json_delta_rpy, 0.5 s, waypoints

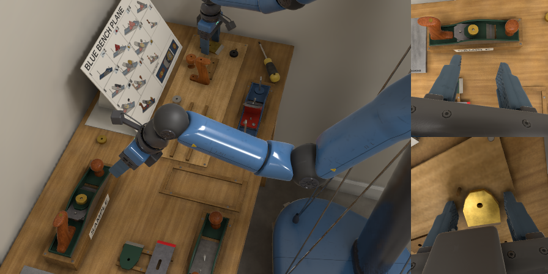R 518 -519 19, 0 0 -100, -43 -90 0, 66. L 695 162 254, 57 -5 -82, -38 -90 -21, 50. Base. Camera 455 839 1269, 4 -60 -80, -100 -6 0

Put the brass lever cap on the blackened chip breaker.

{"right": {"position": {"x": -0.2, "y": -0.8, "z": -0.2}, "grip": 0.48}, "left": {"position": {"x": 0.2, "y": -0.2, "z": -0.1}}, "base": {"forward": -0.1, "left": 0.1, "turn_left": 0.0}}
